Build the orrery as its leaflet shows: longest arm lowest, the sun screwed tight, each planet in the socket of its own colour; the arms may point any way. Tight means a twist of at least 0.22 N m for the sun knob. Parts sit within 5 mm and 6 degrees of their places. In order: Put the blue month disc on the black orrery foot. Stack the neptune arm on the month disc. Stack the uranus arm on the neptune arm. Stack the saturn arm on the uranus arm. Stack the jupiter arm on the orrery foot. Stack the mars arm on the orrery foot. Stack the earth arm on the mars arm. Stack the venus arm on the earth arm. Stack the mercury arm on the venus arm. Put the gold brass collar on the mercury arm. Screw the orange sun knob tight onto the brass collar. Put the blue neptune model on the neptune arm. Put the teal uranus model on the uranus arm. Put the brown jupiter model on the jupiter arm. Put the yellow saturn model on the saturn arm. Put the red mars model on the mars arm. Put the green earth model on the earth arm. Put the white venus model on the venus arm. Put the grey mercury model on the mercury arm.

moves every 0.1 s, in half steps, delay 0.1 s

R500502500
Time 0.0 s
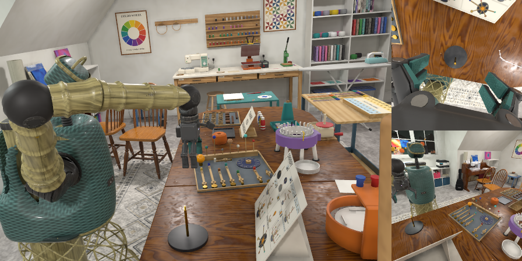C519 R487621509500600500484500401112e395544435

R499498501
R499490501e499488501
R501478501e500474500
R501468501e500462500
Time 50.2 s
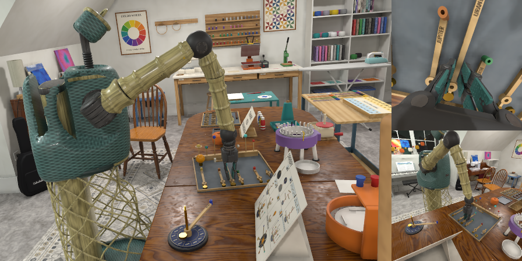C519 R530698626500600499600500506012e500527599

hold
hold
R500488500
R499470499
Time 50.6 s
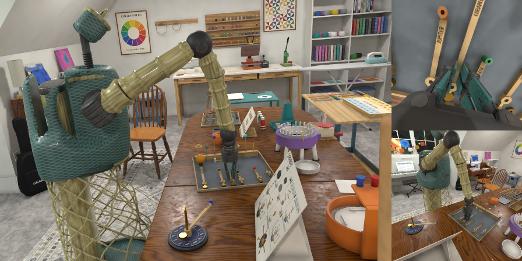C519 R530696626500600499600500506012e500526599

R491450486500504500500
R484440470500508500500e468442452
R475446444500514500500
R467460421500520500500
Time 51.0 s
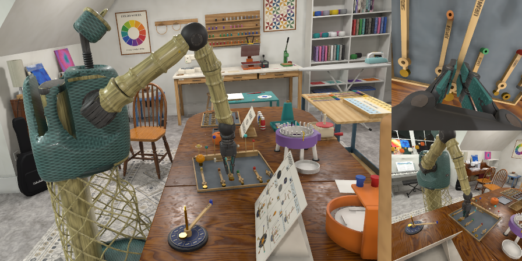C519 R526685620500600500600500500012e494516591

R461470410500522500500
R458472404499524501500
R456472403499526501500
R456472403500526500500
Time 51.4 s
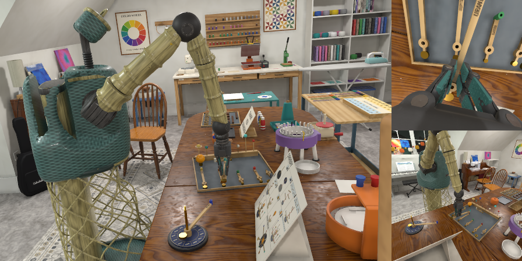C519 R516678596501600500598500480012e487506579

R457474401499524501500
R457474401499524501500
R456474400499524501500
R455474402499524501500
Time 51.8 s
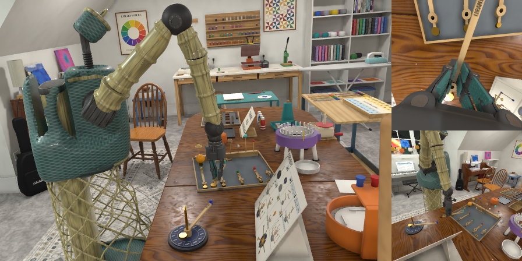C519 R508672577500600500593500464012e478499564

R456472403499524501500
R457472401497526500500
R456474400497526500500
R457474401499524501500
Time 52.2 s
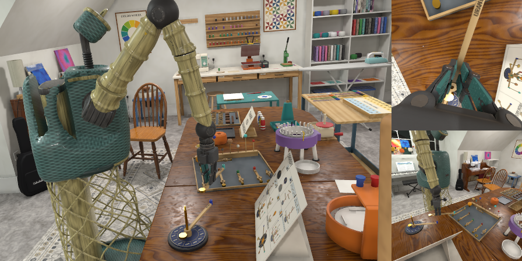C519 R497665553500600500584500445012e466493549

R457472401499524501500
R456472400497524500500
R457474401497524500500
R459474408499524501500
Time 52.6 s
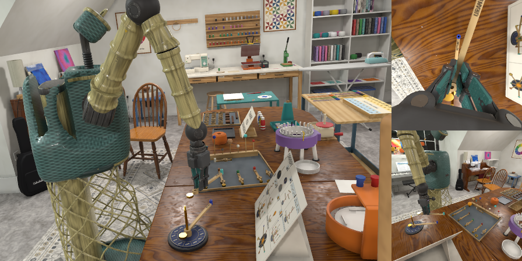C519 R489660534501600500574500433012e450488533

R468482425499520501500
R478492444497514500500
R490504469
R497512489499502501500
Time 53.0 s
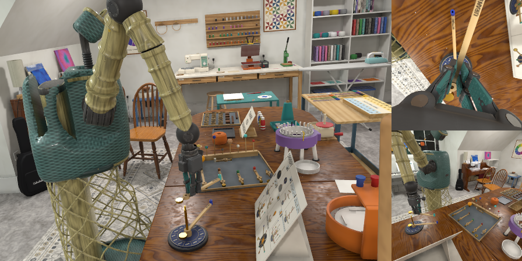C519 R484658522501600500566500425012e442487525

R500512497
hold
R500500500
hold
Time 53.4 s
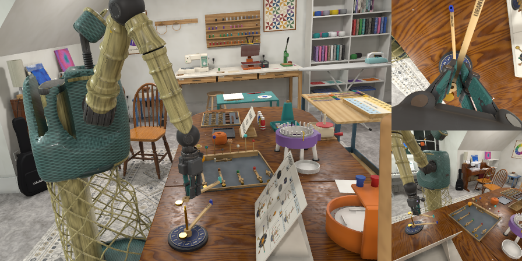C519 R484659521500600500566500425012e443488525

hold
hold
hold
hold
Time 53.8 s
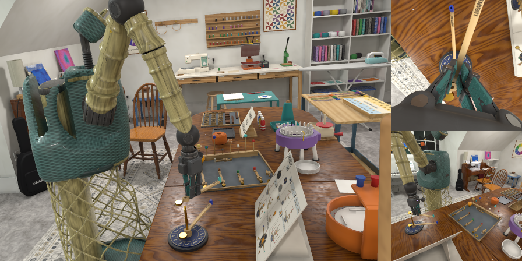C519 R484659521500600500566500425012e443488525

hold
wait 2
R497504492
R495506482
R495510479
